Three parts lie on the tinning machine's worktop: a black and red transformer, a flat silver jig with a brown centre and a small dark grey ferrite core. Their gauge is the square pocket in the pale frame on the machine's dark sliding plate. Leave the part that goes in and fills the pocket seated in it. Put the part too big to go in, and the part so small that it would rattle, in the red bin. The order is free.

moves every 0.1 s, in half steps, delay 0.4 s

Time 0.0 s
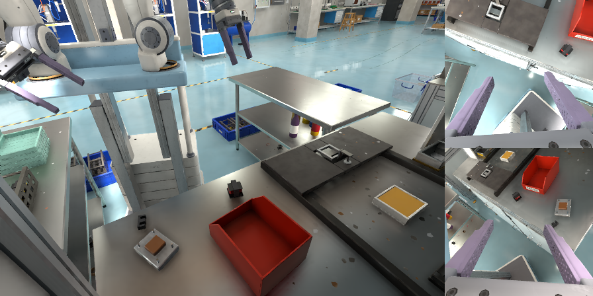C535 R405546373579561495464540416080e350446417 L510545435533591476442500418080e430443451

hold
R500504500 L500504500
R500516500e500516500 L500516500e500516500
R500532500e500534500 L500532500e500534500
R500550500e501550498 L500550500e500548500
R500564500e502558490 L500564500e506554500
R500566500e502560490 L500566500e509556499
R500562500e500558494 L500562500e504556500
R500558500e501556498 L500558500e502556501
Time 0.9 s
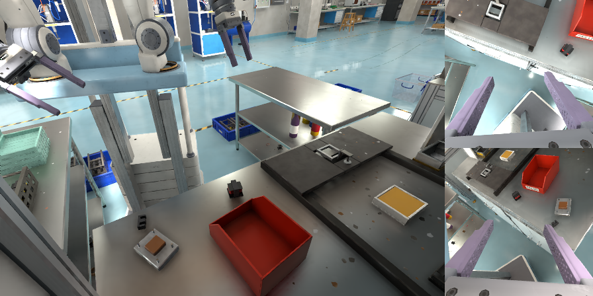C535 R405550373579561495464540416080e350450416 L510549435533591476442500418080e430447451

R500554500e499556502 L499554502e500556500
R500556500e500556500 L500556500e500556500
R500556500e499556502 L500556500e500556500
R500554500e499556504 L500554500e498556499
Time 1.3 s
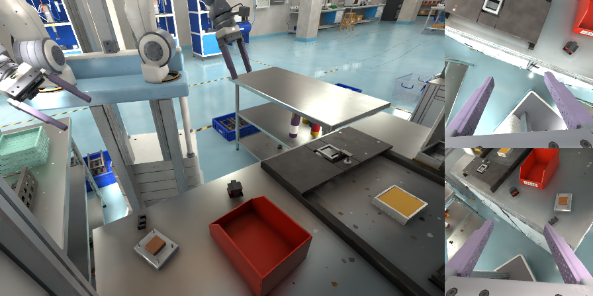C535 R405560373579561495464540416080e350459415 L510559435533591476442500418080e431456451

R500546500e499554513 L500546500e491558501
R500530500e499540514 L500530500e489546500
hold
hold
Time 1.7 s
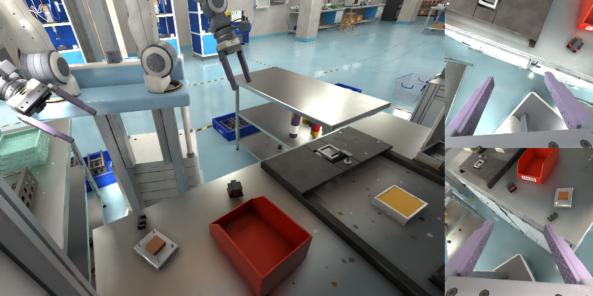C535 R405569373579561495464540416080e350468415 L510568435533591476442500418080e431465451

hold
hold
L494516476497494507500
L490534449494488515497
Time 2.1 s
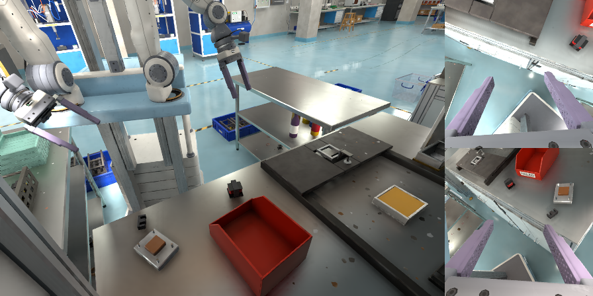C535 R405574373579561495464540416080e350473417 L510573435533591476442500418080e430471451

L484554416489482522500
L480566393485476526500
L479570384481470527500
L482570383480464522497
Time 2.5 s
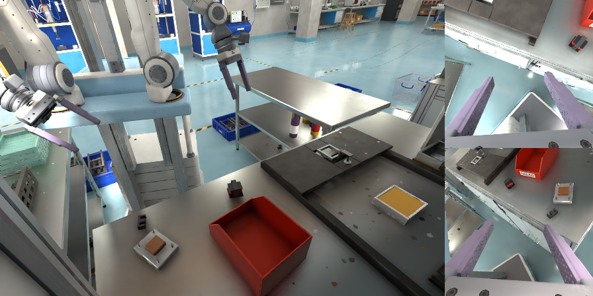C535 R405574373579561495464540416080e350473417 L510575432531592476444497417077e432471452

L484570384485460516500
L484570388493458508500
L487558409498466499500
L489544435503476493500
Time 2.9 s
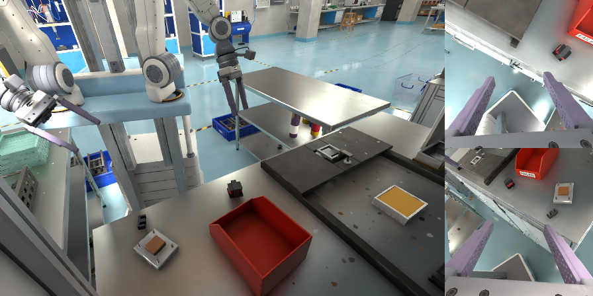C535 R405574373579561495464540416080e350473417 L507585415522593471459482411074e447471449

L493528452503486488500
L495522459503490488497
L495520459503492488497
L495524457503490486500
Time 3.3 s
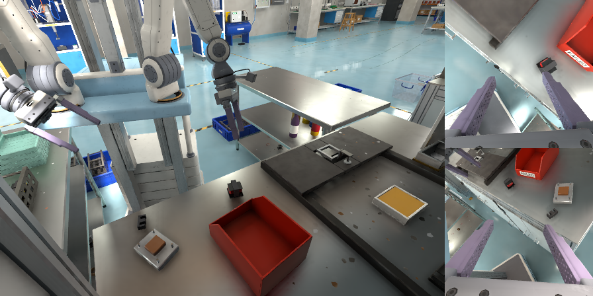C535 R405574373579561495464540416080e350473417 L505596400525593474477480405074e457474438

L493536441504484480500
L492548428506476474500
L491554425508466475500
L491554432510458480497
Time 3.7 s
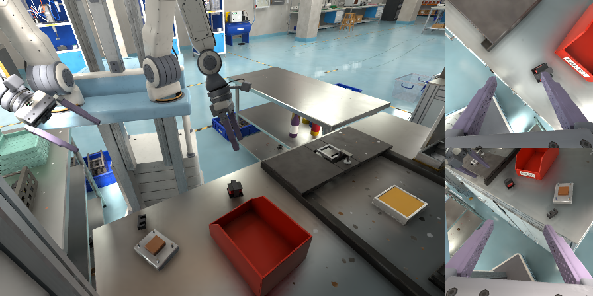C535 R405574373579561495464540416080e350473417 L504599393533592477481483403071e459476431

L491558442513454488500
L489562451516456493500
L489562463518464498500
L490554477516472502500
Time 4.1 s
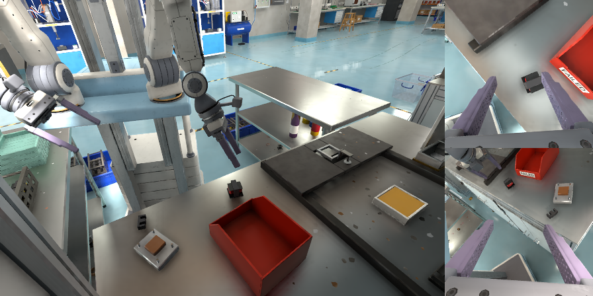C535 R405574373579561495464540416080e350473417 L503607382547587488496488401068e460483412

L492538488
L496520494506490502500
hold
hold
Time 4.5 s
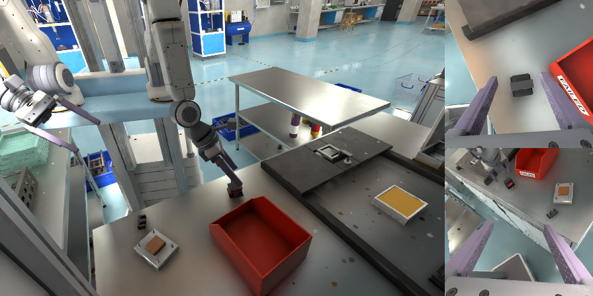C535 R405574373579561495464540416080e350473417 L502617375550586506517497401068e460494397

hold
L500502500
L499518502
L499536502
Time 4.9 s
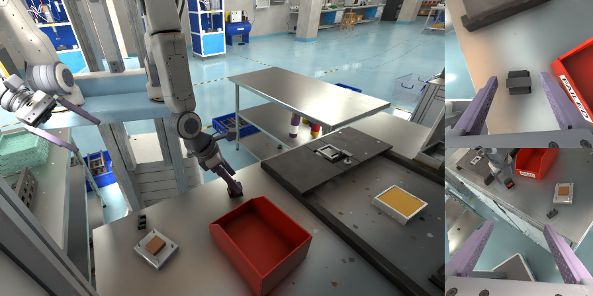C535 R405574373579561495464540416080e350473417 L501620374549587511521500402068e460497394

L499544502
L497542501
L497528501
hold
L500506500
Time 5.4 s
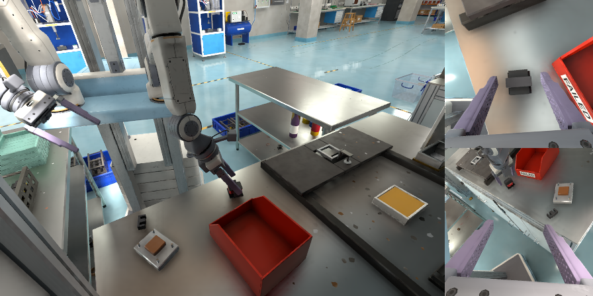C535 R405574373579561495464540416080e350473417 L501623374549586511521500402068e461500392

L500502500500500500460
L500502500500500500460
L500500500500500500460
L500500500500500500490
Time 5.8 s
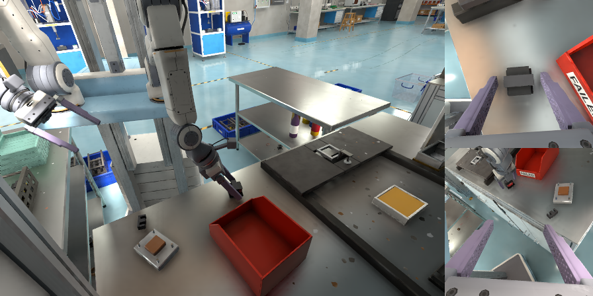C535 R405574373579561495464540416080e350473417 L501627374549586511521500402068e461503390

L500498500500500500490
L500484500500500500490
L500468500
L500456500
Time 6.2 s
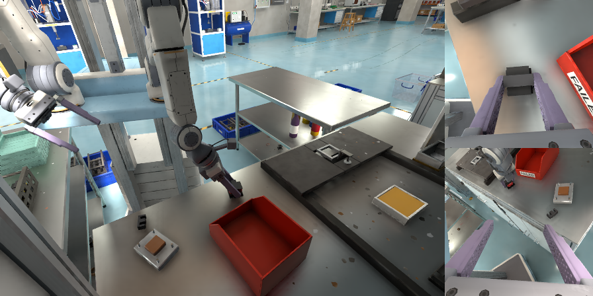C535 R405574373579561495464540416080e350473417 L501627374549586511521500402043e462503390

L500452500
L500464500
hold
hold
hold
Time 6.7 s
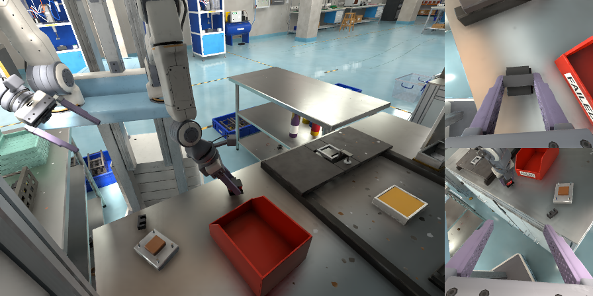C535 R405574373579561495464540416080e350473417 L501623374549587510521500402043e460498393

hold
L524488510498510499500
L553476519498522499500
L584462531496534499500
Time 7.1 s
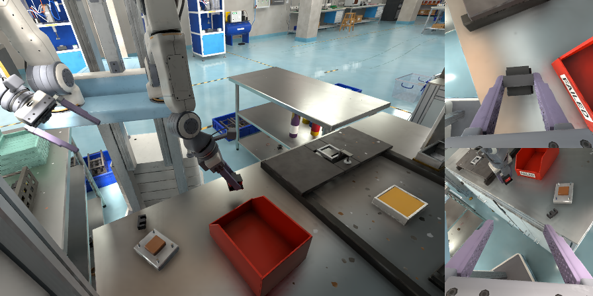C535 R405574373579561495464540416080e350473417 L501619374549587511521500402043e460497394

L602456536496542499500
L610454542498548499500
L613456545500550500500
L616458548503550499500
